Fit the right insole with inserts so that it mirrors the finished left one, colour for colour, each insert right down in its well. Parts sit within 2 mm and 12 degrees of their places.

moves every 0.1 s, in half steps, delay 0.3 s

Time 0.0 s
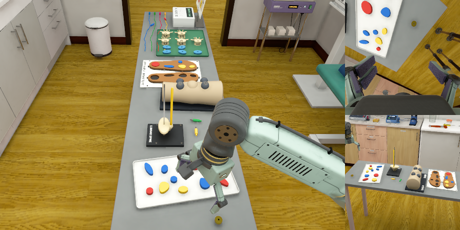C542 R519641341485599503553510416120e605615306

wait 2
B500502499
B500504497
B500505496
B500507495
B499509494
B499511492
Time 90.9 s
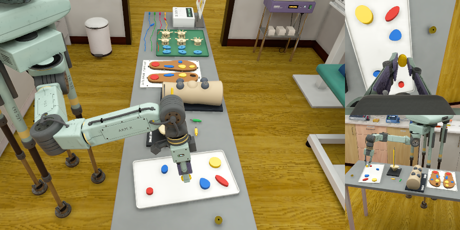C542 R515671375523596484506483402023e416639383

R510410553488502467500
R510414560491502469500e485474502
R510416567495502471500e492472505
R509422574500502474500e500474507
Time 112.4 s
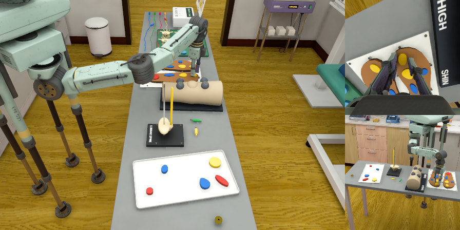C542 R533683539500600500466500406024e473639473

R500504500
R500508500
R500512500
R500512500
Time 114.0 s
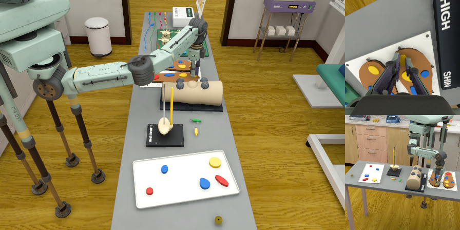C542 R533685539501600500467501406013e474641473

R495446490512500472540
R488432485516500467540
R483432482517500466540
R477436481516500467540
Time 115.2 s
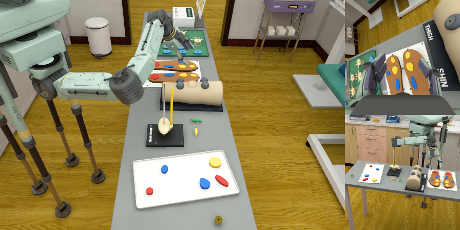C542 R521655532556579526480544412080e465631432

R496498500
hold
hold
hold
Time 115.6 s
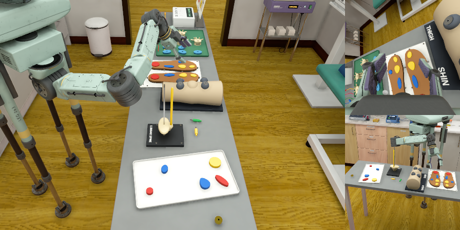C542 R519653532560575529483547413080e463631429

hold
hold
hold
hold
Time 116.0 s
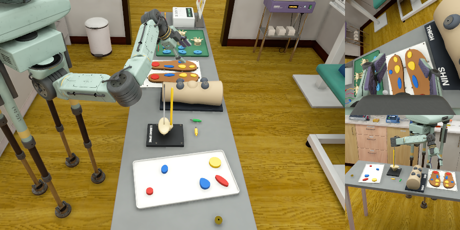C542 R519653532560575529482547413080e463631429

hold
hold
hold
hold
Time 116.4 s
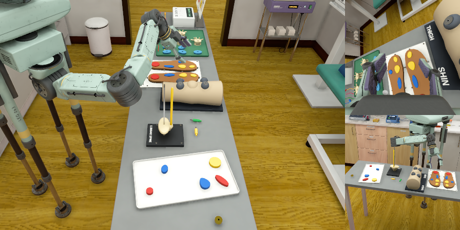C542 R519653532560575529482547413080e463631429

done
